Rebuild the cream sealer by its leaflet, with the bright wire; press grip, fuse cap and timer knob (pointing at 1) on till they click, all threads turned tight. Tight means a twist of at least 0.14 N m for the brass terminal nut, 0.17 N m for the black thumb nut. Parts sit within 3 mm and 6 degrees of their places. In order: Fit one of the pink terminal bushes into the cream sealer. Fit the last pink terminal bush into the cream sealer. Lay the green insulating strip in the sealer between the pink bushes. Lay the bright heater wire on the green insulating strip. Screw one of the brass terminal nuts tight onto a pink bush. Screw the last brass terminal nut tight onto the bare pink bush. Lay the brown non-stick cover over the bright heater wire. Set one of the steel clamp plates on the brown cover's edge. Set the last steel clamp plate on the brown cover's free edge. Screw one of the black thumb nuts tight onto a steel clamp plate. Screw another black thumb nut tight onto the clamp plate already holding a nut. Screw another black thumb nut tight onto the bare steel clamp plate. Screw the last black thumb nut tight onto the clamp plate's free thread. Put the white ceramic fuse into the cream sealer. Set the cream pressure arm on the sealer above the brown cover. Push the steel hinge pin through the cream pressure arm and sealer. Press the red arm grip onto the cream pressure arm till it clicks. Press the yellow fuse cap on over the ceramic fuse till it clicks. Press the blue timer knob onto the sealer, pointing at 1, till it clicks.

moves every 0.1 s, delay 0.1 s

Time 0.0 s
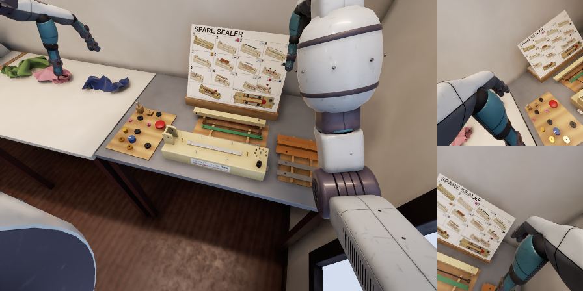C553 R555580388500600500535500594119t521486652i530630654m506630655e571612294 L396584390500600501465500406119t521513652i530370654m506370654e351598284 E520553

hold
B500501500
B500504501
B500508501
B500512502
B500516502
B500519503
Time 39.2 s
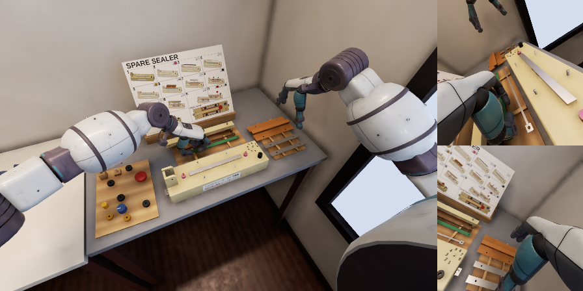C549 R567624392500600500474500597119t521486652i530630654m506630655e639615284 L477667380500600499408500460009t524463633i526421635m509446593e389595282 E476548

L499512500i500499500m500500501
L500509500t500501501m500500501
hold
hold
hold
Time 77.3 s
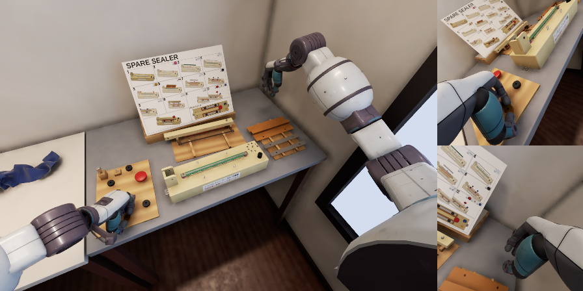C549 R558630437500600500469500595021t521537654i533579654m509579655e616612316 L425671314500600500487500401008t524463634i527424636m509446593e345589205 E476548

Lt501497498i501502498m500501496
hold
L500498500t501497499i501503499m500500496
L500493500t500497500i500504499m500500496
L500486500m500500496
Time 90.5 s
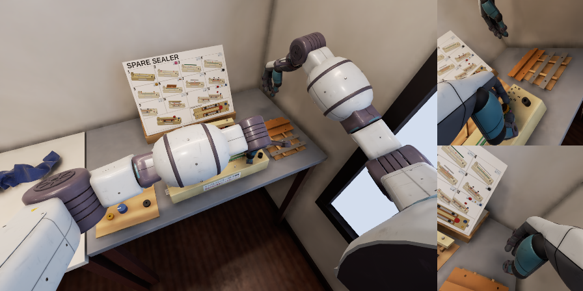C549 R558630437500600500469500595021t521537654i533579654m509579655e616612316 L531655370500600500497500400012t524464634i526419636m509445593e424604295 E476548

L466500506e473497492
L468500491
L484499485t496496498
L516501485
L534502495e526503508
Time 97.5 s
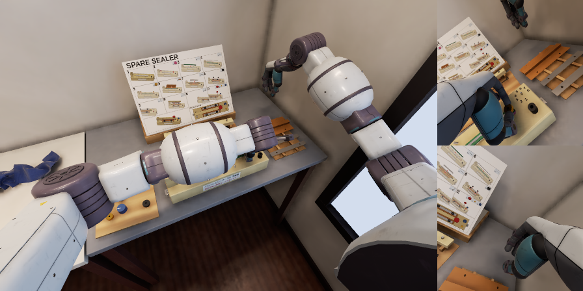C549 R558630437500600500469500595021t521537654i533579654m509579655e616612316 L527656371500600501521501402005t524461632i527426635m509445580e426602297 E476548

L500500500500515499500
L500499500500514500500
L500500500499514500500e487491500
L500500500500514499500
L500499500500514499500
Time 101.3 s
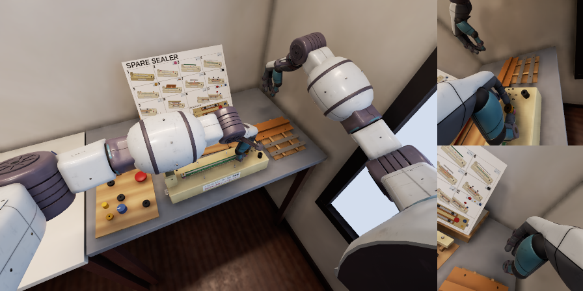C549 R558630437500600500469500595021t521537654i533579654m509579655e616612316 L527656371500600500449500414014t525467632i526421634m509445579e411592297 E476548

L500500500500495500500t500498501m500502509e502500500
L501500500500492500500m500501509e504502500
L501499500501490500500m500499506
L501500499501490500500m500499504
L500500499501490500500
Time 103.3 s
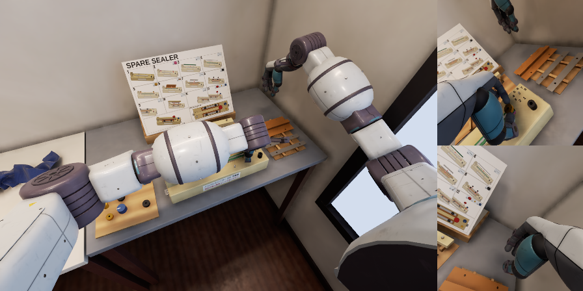C549 R558630437500600500469500595021t521537654i533579654m509579655e616612316 L527655371501600500509500400012t524465633i526419635m509446593e423601296 E476548

L500499500500490501500
L500501500500490500500
L500500500500490500500
L500500500500490500500
L500500499500490501500
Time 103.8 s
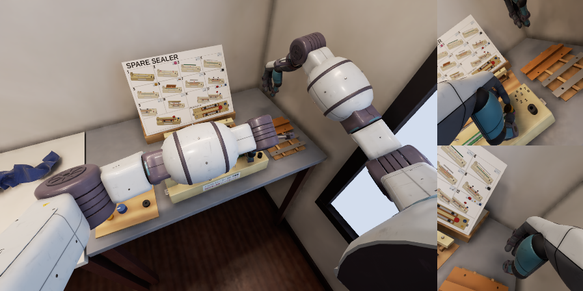C549 R558630437500600500469500595021t521537654i533579654m509579655e616612316 L527655371501600500528500404012t524465633i526419635m509446593e428603297 E476548

L501500499500490501500
L501500499500491501500
L500500500500493500500e507500502
L499500500500496500500
hold
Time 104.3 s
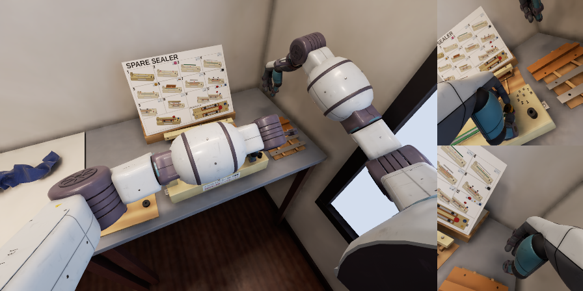C549 R558630437500600500469500595021t521537654i533579654m509579655e615612316 L527655371501600500542500409012t524465633i526419635m509446593e433605297 E476548

hold
L501500500
hold
hold
L500501501
hold
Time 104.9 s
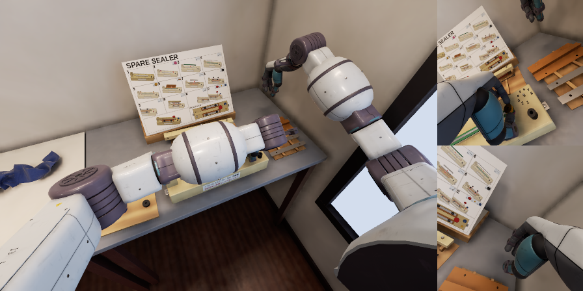C549 R558630437500600500469500595021t521537654i533579654m509579655e616612316 L527655371500600500543500410012t524465633i526419635m509446593e433605298 E476548

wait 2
Lt500499500i500502500
Lt500495500i500505500
Li500505500
Lt500501500i500505500
Lt500498498i500504498
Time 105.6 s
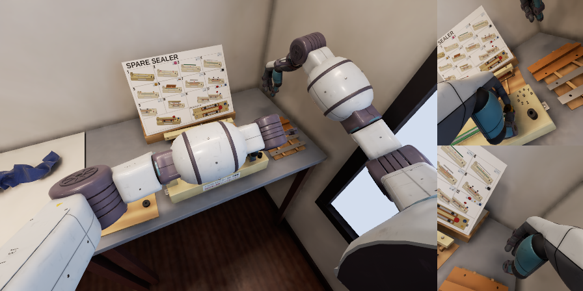C549 R558630437500600500469500595021t521537654i533579654m509579655e616612316 L527656371500600500543500410008t524463633i526422635m509446593e433605298 E476548

Lt501487494i502513493m500500497
Lt502477488i504520487m500501496
Lt503475487i505522486
Lt503474487i504523487m500500496
Lm500500496
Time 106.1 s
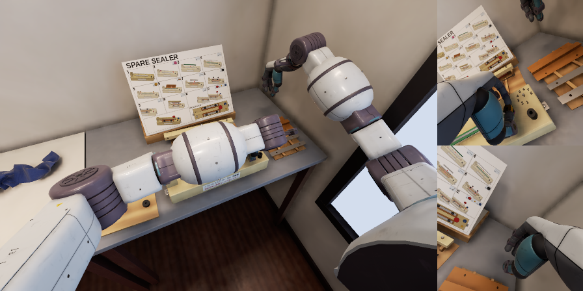C549 R558630437500600500469500595021t521537654i533579654m509579655e616612316 L527656371500600500543500410004t524461632i530426634m509447589e433605297 E476548

Lm500500496
Lt504475487m500500496
L498500499500501500500
L498500499500505500500m500500496
L498500500500510500500
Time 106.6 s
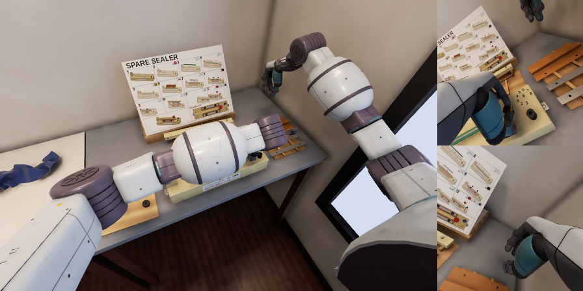C549 R558630437500600500469500595021t521537654i533579654m509579655e615612316 L527656371500600500542500409004t524460632i527426634m509446583e433605298 E476548

L498500500500513500500
L498500500500514499500m500499498
L498500500500515499500e482493499
L499500500500514499500
L499500500500511499500
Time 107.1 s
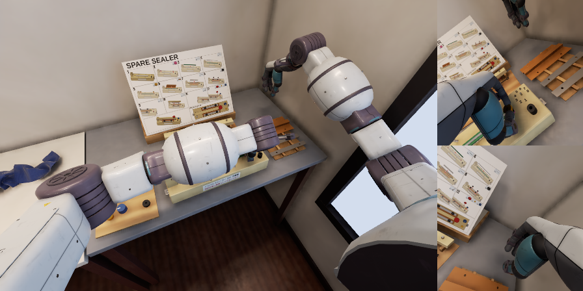C549 R558630437499600500469500595021t521537654i533579654m509579655e616612316 L527656371500600501523501403004t525460632i527426634m509445579e427603297 E476548

L498500500500507499500
L497500500500505500500
L497500501500505500500
L497500500499505500500
L497500500499505499500
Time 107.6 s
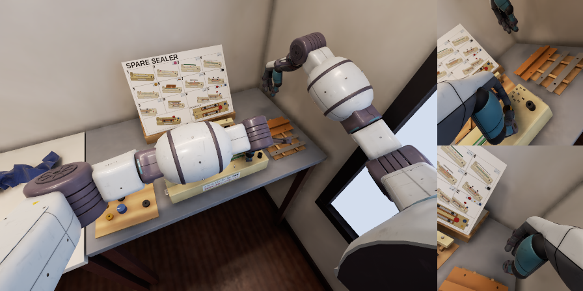C549 R558630437499600500469500595021t521537654i533579654m509579655e615612316 L528656371500600501511501401004t526460632i527426634m509445579e424601297 E476548

L497500501500508499500
L497500501500512499500e486493499
L497500501500514500500
L497500501500514500500
L495499502500510499500
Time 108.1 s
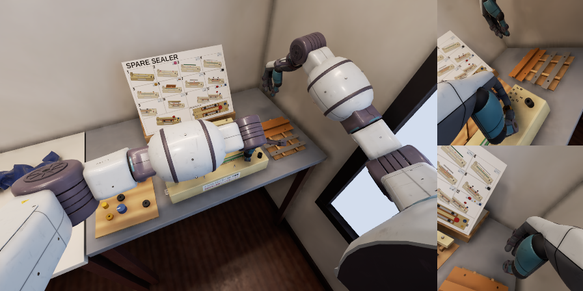C549 R558630437499600500469500595021t521537654i533579654m509579655e615612316 L528656371500600501493501400002t526459632i527427634m509445579e420599297 E476548

L494499502500507499500
L494499502499505499500
L491498503499504500500t500479489i505522487m500499499
L489497504500504499500
L489498504500504499500t499482491i504520488m500499500
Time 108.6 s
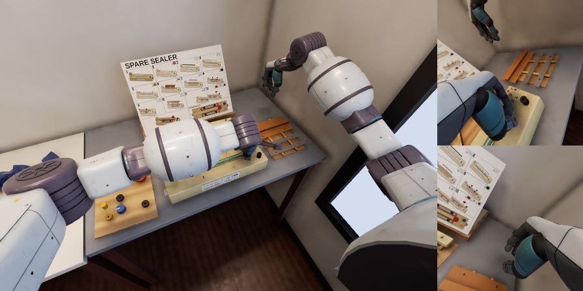C549 R558630437499600500469500595021t521537654i533579654m509579655e615612316 L529656370500600500480500402000t529450629i528434632m509445579e416597297 E476548

L489499504500507499500t499480489i504521487
L489499504500511499500e485491498
L489499504500513499500t499479487i505522485e484489498
L489500504499513499500t499478487e485490498
L489500505499513499500t499478486i505523484e486491498
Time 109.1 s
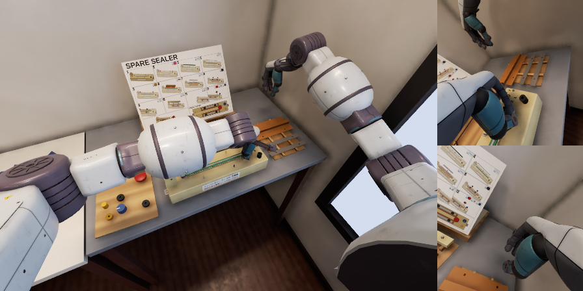C549 R558630437499600500469500595021t521537654i533579654m509579655e615612316 L529656371500600501465501406000t530449631i528436634m509444579e414594297 E476548

L488500505500513499500t499478485e486491498
L488500505500508499500t499477485i506523483
Lt496489494i502511493m500500501
L488501505499500499500t495494496i501506496m500501503
Lt495495497i501505497m500501505
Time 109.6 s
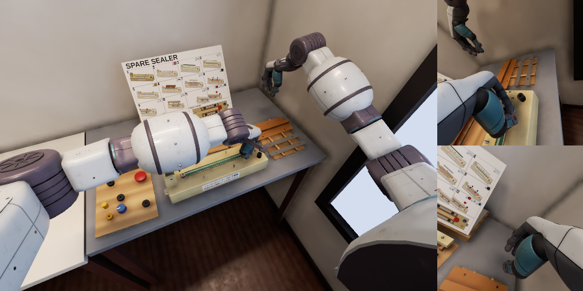C549 R558630437499600500469500595021t521537654i533579654m509579655e615612316 L529655371500600501449501414000t531448633i528436635m509444579e411591298 E476548

Lt495494496i501507496m500501505
L498500501500500500500t496490494i502511494
Lt495491494i501510494
Lt495493495i501508495
Lt495495497i501506497m500500501
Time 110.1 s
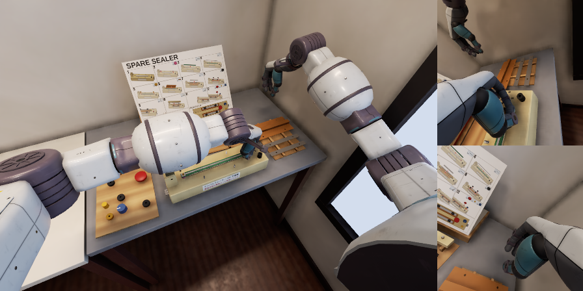C549 R558630437499600500469500595021t521537654i533579654m509579655e615612316 L530655370500600501449500414000t530447633i528436635m509445585e412591298 E476548

Lt495495496i501506496
L500500500500500500500m500500501
hold
Lt496490493i502510493
Lt498485489i504515489m500500499
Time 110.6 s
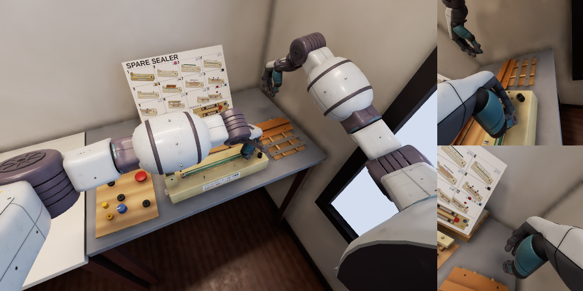C549 R558630437500600500469500595021t521537654i533579654m509579655e615612316 L531655370500600501449500414000t530448633i528436635m509445586e413592298 E476548

Lt499482487i504518486m500500497
L500500500t499480484i503519483m500500496
Lt501480483m500500496
Lt501481484m500499497
Lt501482485i506518485m500499497
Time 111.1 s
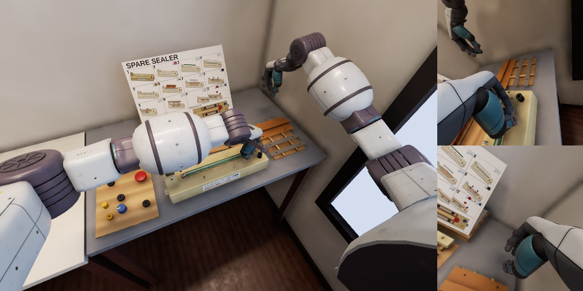C549 R558630437500600500469500595021t521537654i533579654m509579655e615612316 L531656370500600501449500414000t528448631i528435634m509445582e413592298 E476548

Lt501483486i505517486
Lt499493492i503506493m500501503
Lt496511499i499488500m500500507
Lt495523504i497477504m500503510
Lt496524506i496477505m500501509
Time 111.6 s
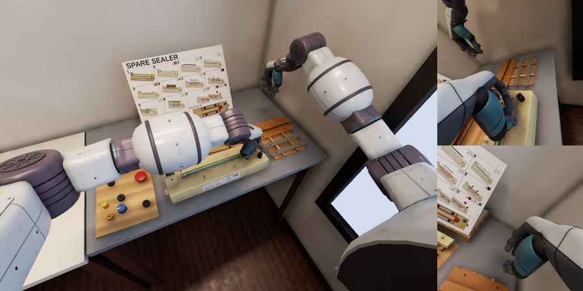C549 R558630437500600500469500595021t521537654i533579654m509579655e616612316 L531655370500600501449500414000t528450628i531433631m509445583e413592298 E476548

Lt498514503i497488502m499500507
Lt499503500i499498500
Lt500497499i500502500
Li500503500
Lt500497500i500503500
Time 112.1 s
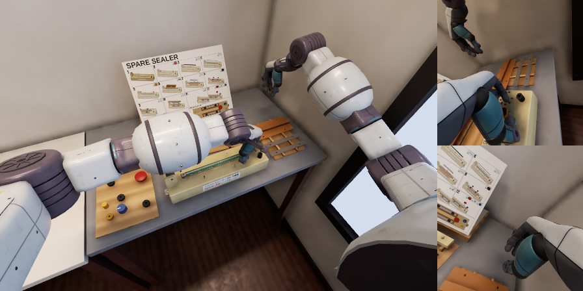C549 R558630437500600500469500595021t521537654i533579654m509579655e616612316 L531655370500600501449500414021t524471633i526413636m508446593e413592298 E476548

Lt500497500
Li500502500
hold
Lt500499501
L499500500500499499500i500501500
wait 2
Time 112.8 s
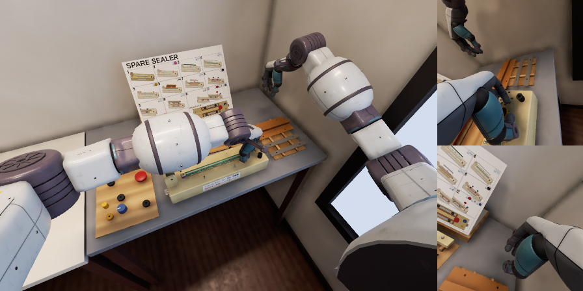C549 R558630437500600500469500595021t521537654i533579654m509579655e616612316 L531655370500600501449501414015t524466633i526417636m508446593e413592298 E476548

Lt500499500i500501500
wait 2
L492501504
L480502511500500501500
L477502513
hold
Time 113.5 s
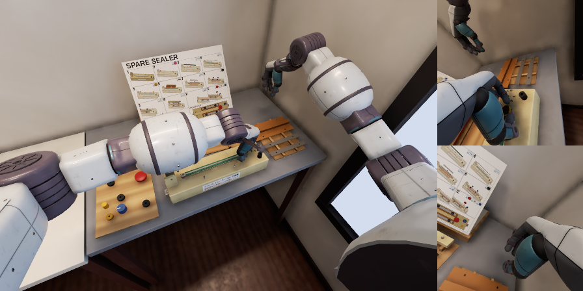C549 R558630437499600500469500595021t521537654i533579654m509579655e615612316 L527656372500600501449501414013t524465633i526418636m508446593e410592297 E476548

L497500501499498500500
L501500499500494500500
L501500500500491500500
L500500499500490500500
L500500500500490500500e505502501
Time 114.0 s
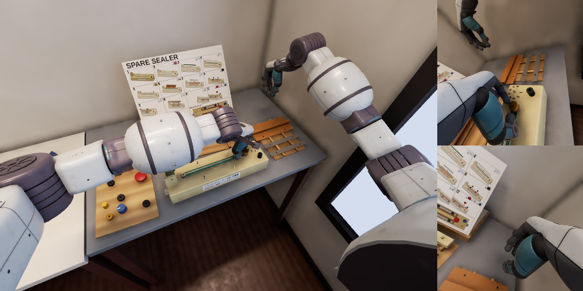C549 R558630437500600500469500595021t521537654i533579654m509579655e615612316 L524656374500600500456500410013t524465633i526418636m508446593e410593296 E476548

L500500500500490500500
L500500500500490501500
L500501499500490501500
L500500499501490501500
L500499500500490500500
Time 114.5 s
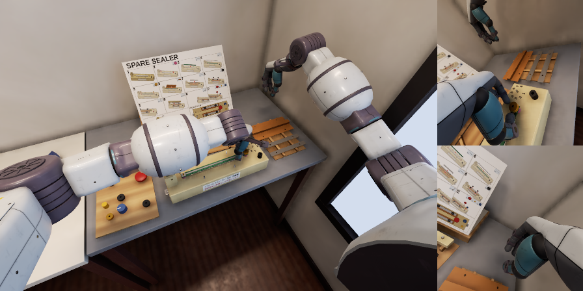C549 R558631437500600500469500595021t521537654i533579654m509579655e615612316 L524656373500600500472500404013t524465633i526418636m508446593e412595296 E476548

L500500500500490500500
L500500500500490500500
L500500499500490501500
L500500500500490501500
L500501500500490501500
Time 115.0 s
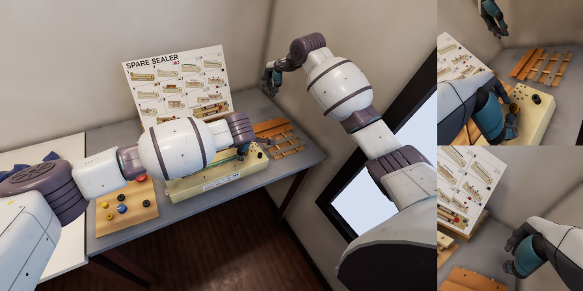C549 R558631437500600500469500595021t521537654i533579654m509579655e616612316 L524656373500600500489500401013t524465633i526418636m508446593e416598296 E476548

L500501499500490500500
L500500499501491500500e507502502
L501500499500491500500
L501499500500490501500
L501500500500490501500
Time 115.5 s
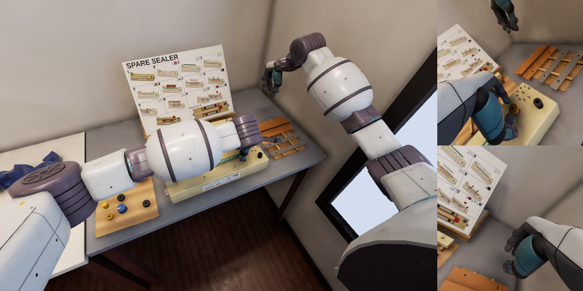C549 R558630437500600500469500595021t521537654i533579654m509579655e616612316 L524656373501600500506500400013t524466633i526418636m508446593e420600296 E476548

L500500500500490501500
L500500500500490500500
L500500500500490500500
L501500501500490500500t502499499
L501500501500490501500e512501503
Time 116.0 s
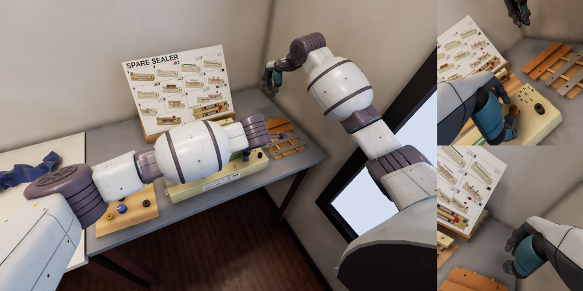C549 R558630437500600500469500595021t521537654i533579654m509579655e616612316 L524656373501600500523500403014t523466634i526418636m508446593e424602297 E476548

L501500500500490501500
L502500500500490501500t503498499
L502500501500490500500
L502500502500492500500
L502500502t504497500
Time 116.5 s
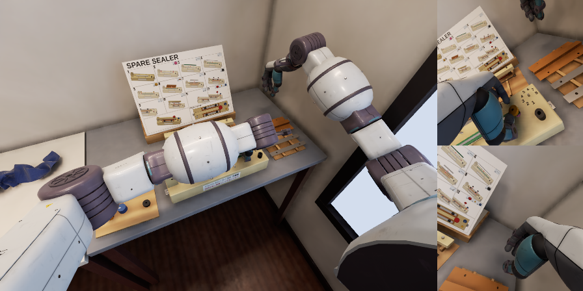C549 R558630437500600500469500595021t521537654i533579654m509579655e616612316 L523656372500600500539500408014t522466633i526418636m508446593e429604297 E476548

hold
Lt505497500
hold
L504500502t504499500i500503500
L508500504t502499500i500506500
L511500506
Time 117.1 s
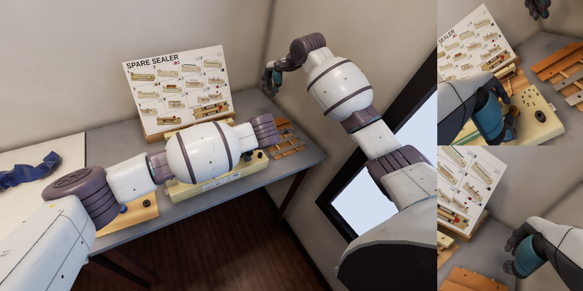C549 R558630437500600500469500595021t521537654i533579654m509579655e616612316 L524656372501600501543500409014t522467634i526419636m508446593e430605297 E476548

L509500506t503499499i501506499
Li501506500
Li501505500
L499500505499500500500i501505500
L500500505499505500500i500505500e496494503
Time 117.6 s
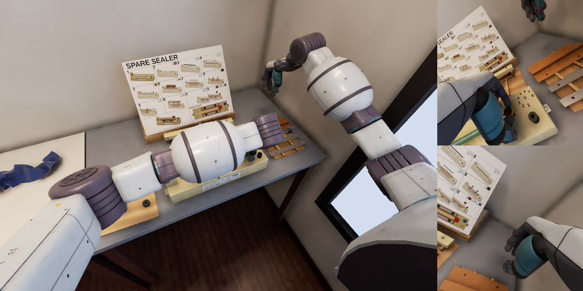C549 R558630437500600500469500595021t521537654i533579654m509579655e616612317 L526656373500600501542500409011t522469635i527428636m508446593e433605298 E476548

L501500506500510500500i500505500e490492502
L500501506500513500500i500500499
L500500505499514500500t503486494i502509494m501500498
L500500505499514500500t504476489i504517488m501501496
L500500506500514500500t504470485i505522485
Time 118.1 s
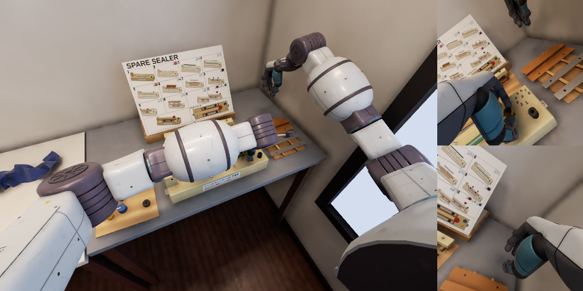C549 R558630437500600500469500595021t521537654i533579654m509579655e616612317 L527656373500600500524500403008t523468635i528432634m509446592e429602298 E476548

L499500507500514499500m500500496
L499500507499514499500m500500496e487491501
L499500507499514499500m500500496
L499500508500514500500m500500496
L495499508500513500500m500500496
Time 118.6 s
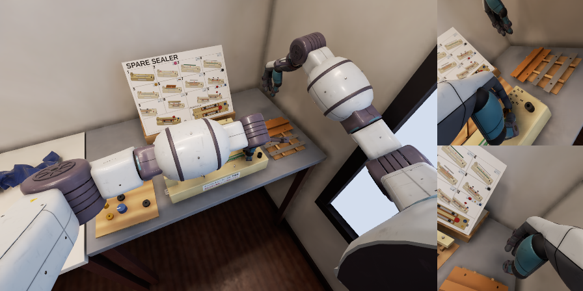C549 R558630437499600500469500595021t521537654i533579654m509579655e615612317 L529656373500600500500500400000t528460632i529440632m509446585e423599298 E476548

L491497506499513499500t499475488i503516489m500500496
L491500504499510499500t498476489m500500496
R497499500 L497500500500498500500t498476489m500499497
Lt498476487i504517487
Lm500498499
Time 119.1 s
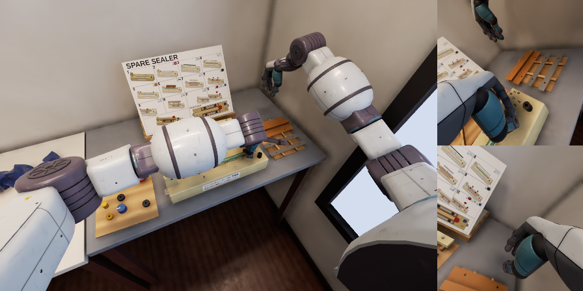C549 R558630437499600500469500595021t521537654i533579654m509579655e615612317 L531656374499600501491501400000t530454632i529440633m509446579e422598299 E476548

R500501501
hold
L499500500500500500500t499479488i504516488m500499498
Lt498483490i503512491m500499497
Lt497488493i502508494m500499497
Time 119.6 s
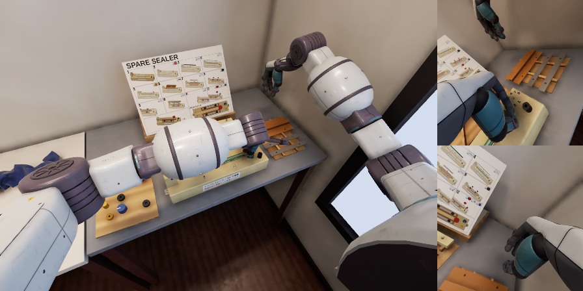C549 R558630437500600500469500595021t521537654i533579654m509579655e615612316 L531655373499600501492501400000t529454632i529440633m509443578e423599298 E476548

Lt497492495i502504496m500499497
Lt496497497i500500499m500499497
L500500500t496502499i499497501m500499497
Lt496505501i497494503m500500501
Lm500502505
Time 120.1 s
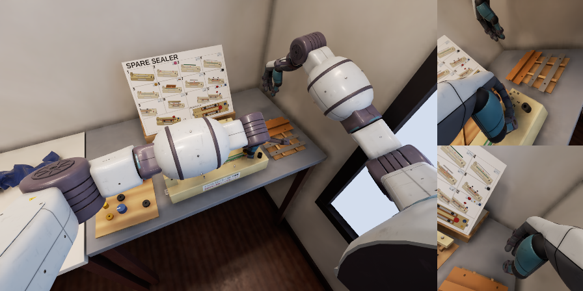C549 R558630437500600500469500595021t521537654i533579654m509579655e615612316 L531655373499600501491501400000t527455631i529437633m509443574e423599298 E476548

Lt498502501i500498501m500502508
Li500501500m500502507
Li500501500m500501505
Lt498503501i499494501m500501506
Lt498508502i498486501m499501509
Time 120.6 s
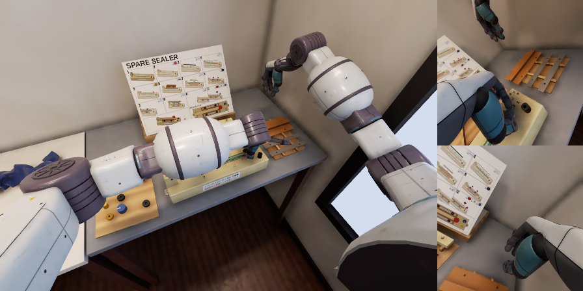C549 R558630437500600500469500595021t521537654i533579654m509579655e615612316 L531655373499600501491501400000t526457632i528434635m509445583e423599298 E476548

Lt498509501i498484500m499499508
Lt498507501i498490500m500499506
Lt498504500
hold
Lt499500500
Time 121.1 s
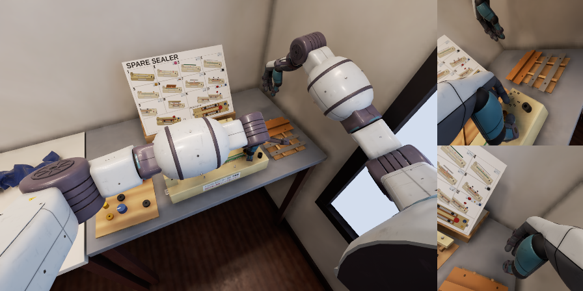C549 R558630437500600500469500595021t521537654i533579654m509579655e616612316 L531656373499600501491501400015t524467633i526418635m509445593e423599298 E476548

Lt500498500i500501500
Lt501498500
hold
L498500500
L491501498500500499500t500499500
L482501497
L483501497500500499500
Lt500498499
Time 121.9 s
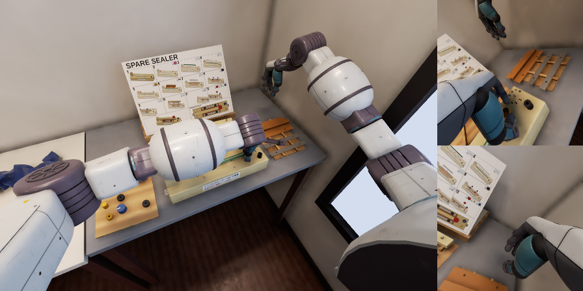C549 R558630437499600500469500595021t521537654i533579654m509579655e615612316 L528656372500600501491501400014t525466634i526419635m509445593e419599297 E476548

L500501500500497499500t500498499
L501501500500493500500t500499500
L501500500500491500500
L500499500500491500500e509501503
L500500500500490500500
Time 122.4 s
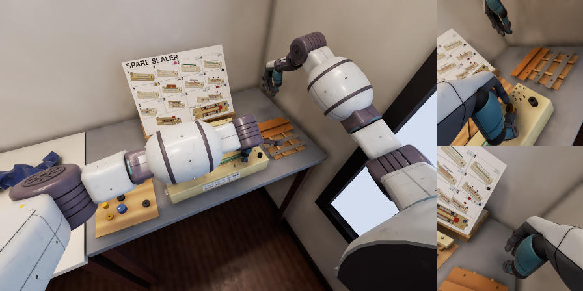C549 R558630437500600500469500595021t521537654i533579654m509579655e615612316 L526656372501600501499501400013t524465633i526419635m509445593e419601295 E476548

L500500500500490501500
L500500500500490501500
L501499500500491501500t500500499
L501500500500491500500
L500500500500491500500
